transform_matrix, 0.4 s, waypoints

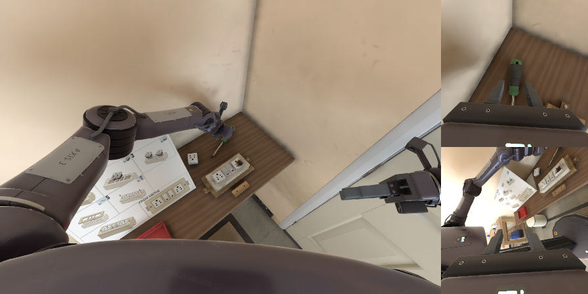R 286 -263 371, -2 90 -43, 25 -42 -87, 50. L 671 22 71, 47 -24 -85, -46 -89 -1, 44. Base. Head 4 57. Camera 126 2 775, 55 4 -84, 7 -100 0
right matrix: 0.968 0.250 -0.016 0.286 0.122 -0.417 0.901 -0.263 0.218 -0.874 -0.434 0.371; gripper: 0.050
left matrix: 0.748 -0.464 0.474 0.671 -0.398 -0.886 -0.238 0.022 0.531 -0.010 -0.848 0.071; gripper: 0.044
base: 0.000 0.000 0.000
head: 0.070 0.987

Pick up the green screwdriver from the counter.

right matrix: 0.968 0.249 -0.016 0.286 0.122 -0.417 0.901 -0.263 0.218 -0.874 -0.434 0.371
left matrix: 0.748 -0.463 0.475 0.671 -0.393 -0.886 -0.245 0.020 0.534 -0.003 -0.845 0.015
